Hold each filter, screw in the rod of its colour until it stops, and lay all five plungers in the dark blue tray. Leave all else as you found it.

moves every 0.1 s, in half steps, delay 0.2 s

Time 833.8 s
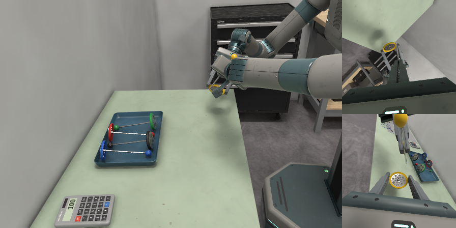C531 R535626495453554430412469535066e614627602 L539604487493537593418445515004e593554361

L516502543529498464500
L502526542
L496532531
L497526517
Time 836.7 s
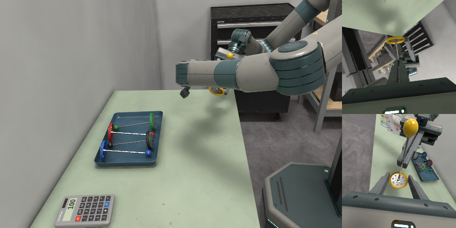C531 R535627495453555431412469536066e614627602 L542609496558537573432472568004e565561388

L503502500480564508500
L503500500480562508500
L504500502481554507500
L503500500486544505500
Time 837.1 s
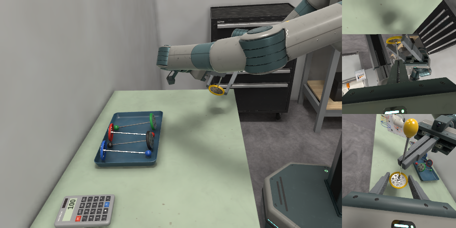C531 R535627495453555431412469536066e614627602 L542609496578546543463479590004e552557409

L506494500491528505500
L507490499e489486532
hold
L504492499
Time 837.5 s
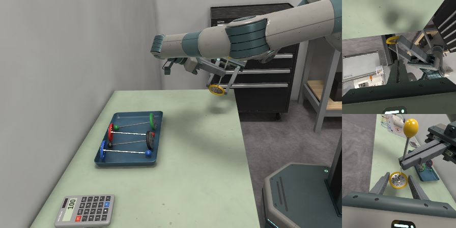C531 R535626496453555431412469536066e614627602 L543609496584551519486486598004e546554425

hold
hold
L503496500501500499536
hold
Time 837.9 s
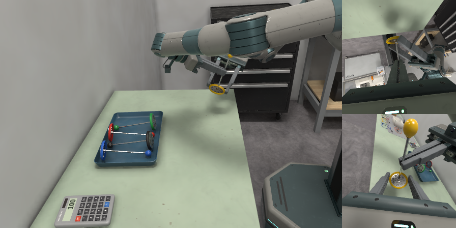C531 R536625495453554430412469535066e614627602 L543608496584552519487486598004e546552425

hold
L504498502
R503498500501500499500 L501498501
R499498501506500497500 L499494501501496504500
R493500501510502493500 L493492498504490510500
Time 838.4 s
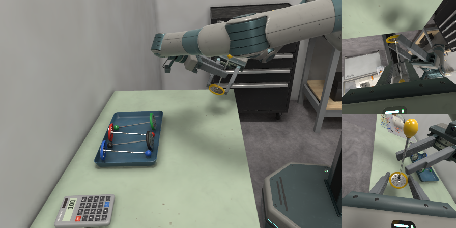C531 R535626495453554430412469535066e614627602 L543608496584551519487485598040e546553425

R484504501519502488500 L483486488511478520500
R479506501527504482500 L474484481521468527500
R473506501535504478500 L464480471525458532500
R472508502537504475500 L457480466523452533500
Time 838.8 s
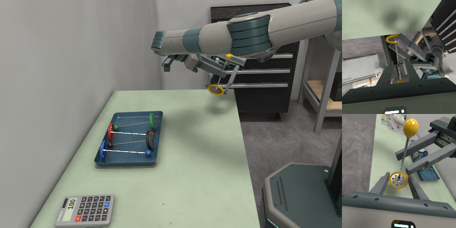C531 R534627496455559434411470534066e610625601 L542607496580554524483483597040e547551421

R472508502539504474500 L453482465518448530500
R470506506539504474500 L450486462513446526500
R470506506540504476500 L447492462509444521500
R470506506540504476500 L444496459505444517500
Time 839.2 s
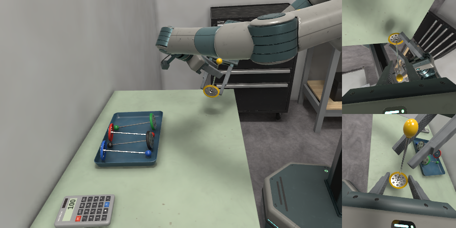C531 R529628495463577448408476531066e596615593 L535604490560563550464466587040e556548399

R472508505540504476500 L442500456500444511500
R472506505537506475500 L442504453494444506500
R474504505535504478500 L445508456487442493500
R477502505530504480500 L453510462484438480500e520478475
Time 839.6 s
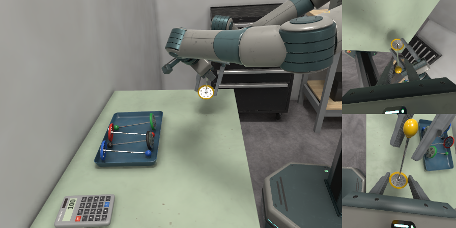C531 R524630496474591469406483528066e583602583 L525604483534566567442458570040e567547383

R486500505522502488500e466444458 L467508474480430456500
R493500504513502493500e475456480 L481504485479422437500
L493500496479414420500
R501498504 L500498500480408412500
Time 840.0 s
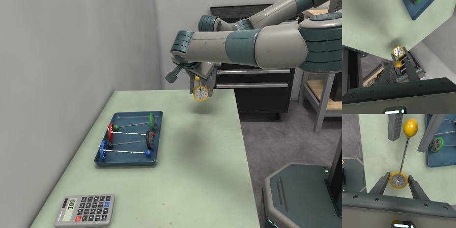C531 R519631496486598487404490528066e576591572 L516606476515569570417470548040e572544377

L501498501481406408500
L503498500483404406500
L503498500483408409500
L503498503482412415500
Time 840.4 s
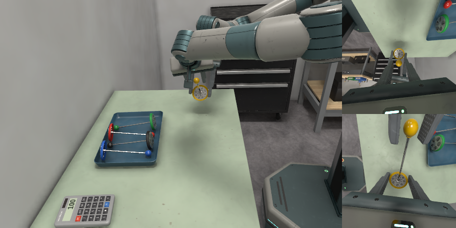C531 R519631497487599489404490528066e574588572 L515606475513571570402519499040e572539377

R503496500 L503498503486430430500
L503496503490450449500
L503496500495472472500
hold
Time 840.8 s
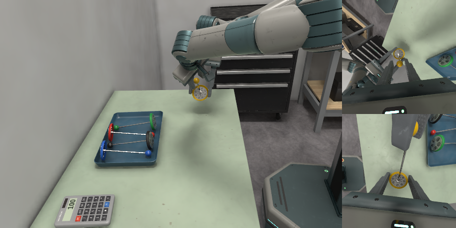C531 R519631497487599489404490528066e574588572 L515606475513571570436560452040e571534378

hold
hold
L503498503
hold
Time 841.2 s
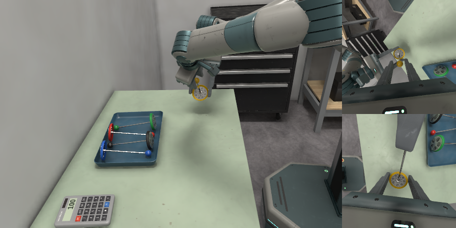C531 R519631497487599489404490528066e574588572 L515606475513570570450566443040e571533379

hold
hold
L504498502
hold
hold
L504496502500500500460
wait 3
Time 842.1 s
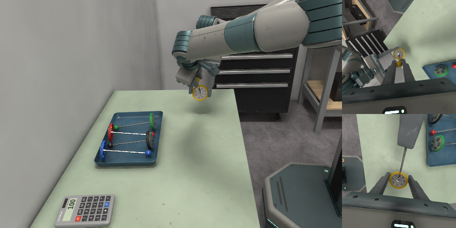C531 R519631497487599489404490528066e574588572 L515606475513570570450566443020e571533379

L503498503502518517500
L503498503510552551500e497514503
R503498503500500497500 L503498503515584582500
R503498503500498497500 L504498502520600600500
L503496500520606605500
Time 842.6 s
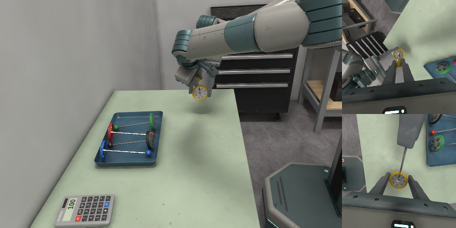C531 R519631497487599489404490528066e574588572 L515606475513571570439561450020e571533379

R503498500499498499500 L503498500520606605500
R503498500499498499500 L503498500520606605500
L503498503520606605500
R503498503500498497500 L503498503521608607500
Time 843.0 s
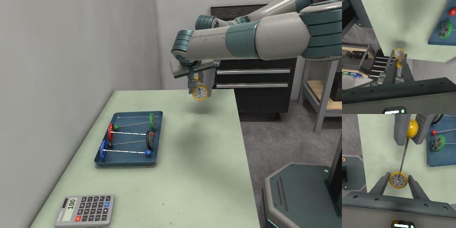C531 R519631497488599489404491527066e573588571 L515606475514571569401514506020e572539377

L503496503521608607500
R504498502500496497500 L503496500523608605500e500530503
L503496500521608604500
L501498501521608604500
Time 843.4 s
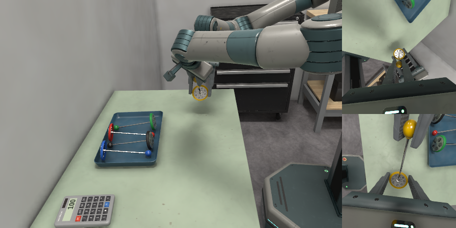C531 R519631497490599489404493526066e573588571 L515606475513571569433455559020e573545376

R503502503499498499500 L503500503520606605500
L503498503521606607500
R501498501499496499500 L501496501523608605500
L503496500523608605500
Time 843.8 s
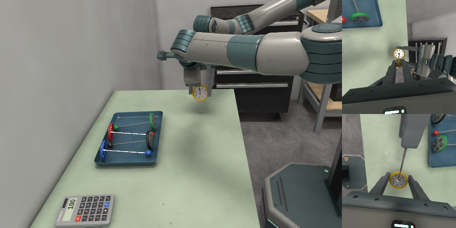C531 R519631497491599488403494525066e574586571 L515606475514571569514430570020e573550376

R504498502500496497500 L504496502521608604500
L503496503521608604500e497524506
R503498503 L503496503521608604500
R501498501500498500500 L503496503521610604500
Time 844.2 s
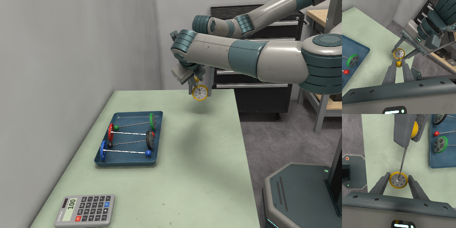C531 R519631496492599488403496524066e574586571 L515606475513571569585456529020e574555376

L504494502520608605500
R503498503500496497500 L504496502520608605500
L504496502520608605500
R503498503 L503498500520608605500e494522511
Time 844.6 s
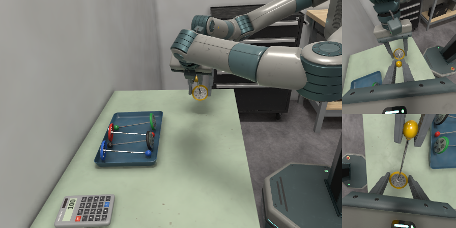C531 R519631496494599488403497522066e573586571 L515606475513571569593515467020e574559377

L503498500520608605500
R501498501499500499500 L503498500520608605500
R503498503 L503496500520606602500
L504496502516588587500
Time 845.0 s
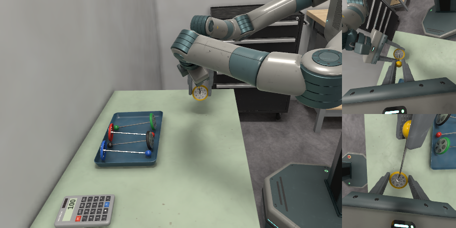C531 R519631496495599488402497521066e573586570 L515606475513571569533563430020e574563377

R503498503500500500500 L504496502511556555500
hold
hold
hold
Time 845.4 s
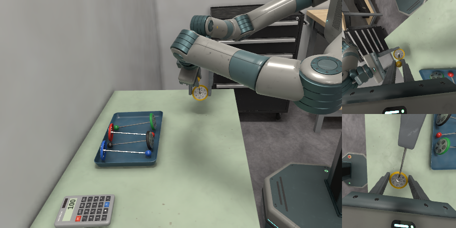C531 R519631496495599487402498520066e573586570 L515606475513571569461568438020e575567378

hold
L501496501500500500513
hold
hold
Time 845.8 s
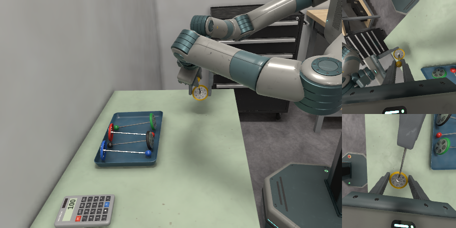C531 R519631496495599487402498520066e573586570 L515606475513571569457567440020e575567378

hold
L504498502498486486500
L504498502493454455500
L504498502486424425500
L503498503483406406500e496478498
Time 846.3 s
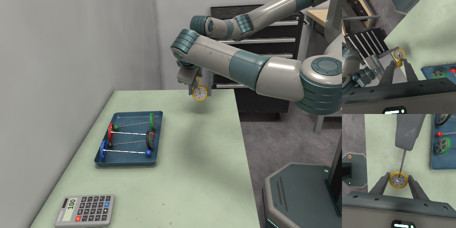C531 R519631497495599488402498520066e573586570 L515606475513571569459568439033e575567378

L501498501480400400500
R501498501499502501500 L501498501480396398500
L503498500479394396500
R503498503500502503500 L504498502479392396500
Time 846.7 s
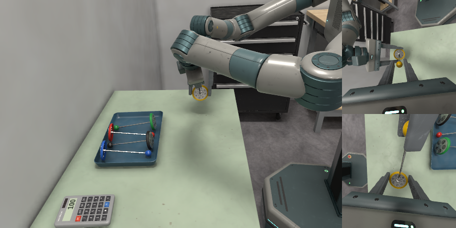C531 R519631497495599488402498520066e573586570 L515606475514570570525566429033e574564377

R503496503500502503500 L503496503480392395500e494476500
L504498502479392393500
R501496501501502501500 L501496501479392393500
R503498500501502501500 L501496501479392393500
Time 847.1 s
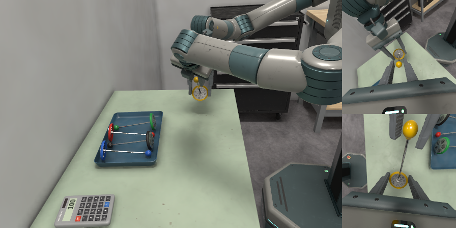C531 R519631497494599487402497522066e573586571 L515606475513571569590521461033e574560377

R503498500500502503500 L501498501480392395500
R504498502500502503500 L503498500480392395500e491470503
R503498503500502503500 L504498502480392395500
L504496502479394396500
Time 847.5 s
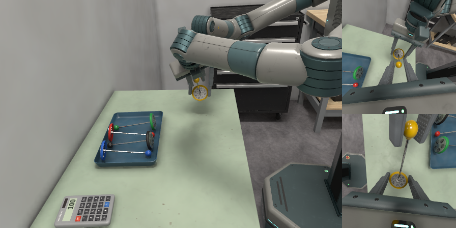C531 R519631496493599488403496523066e573586570 L515606475514571569589460523033e574556377

R501496501500502503500 L503496503479394396500
L504498502477394395500
R501496501500502503500 L501498501479392393500
R503498503 L503498500479392393500
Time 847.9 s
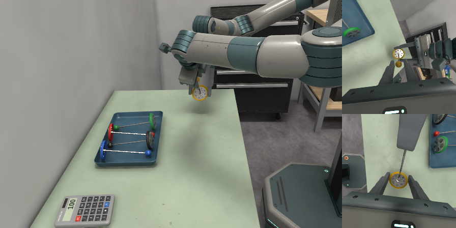C531 R519631497492599488403495524066e573587571 L515606475514571570523429567033e573550376

R503498503500504503500 L503498500480392395500
L503496503479392396500e491466505
L503496503477392395500
R501496501501502501500 L503496503477392395500
